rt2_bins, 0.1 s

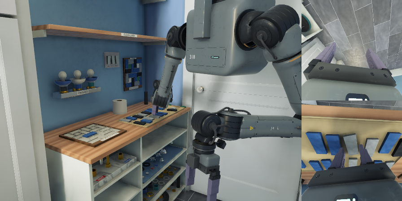R -57 -682 45, 10 -11 -99, 73 69 0, 45. L 268 218 55, 9 5 -99, 2 100 5, 94. Base. Camera 677 685 465, -45 -87 -21, -89 46 0

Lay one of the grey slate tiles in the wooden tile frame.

0 128 128 126 128 128 128 133 128 128 128 128 128 128 0 128 128 128
